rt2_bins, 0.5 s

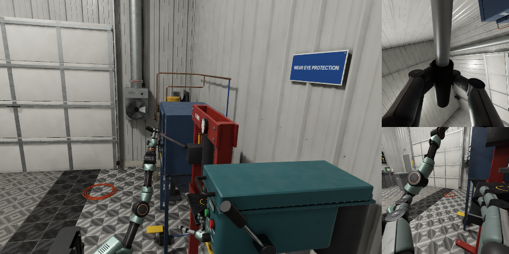R 495 220 24, -48 88 7, 88 48 3, 126, tips 0 -75 146, 12 74 147, -12 74 147. L 302 693 469, 15 63 76, -33 76 -56, 0, tips 0 2 142, 12 -1 144, -12 -3 143. Camera 252 -924 901, 19 95 -25, 98 -18 4

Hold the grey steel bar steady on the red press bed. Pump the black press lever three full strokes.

0 128 128 129 128 128 128 0 128 128 128 128 128 128 128 128 128 129 127 129 129 129 128 255 128 128 128 128 128 128 128 128 128
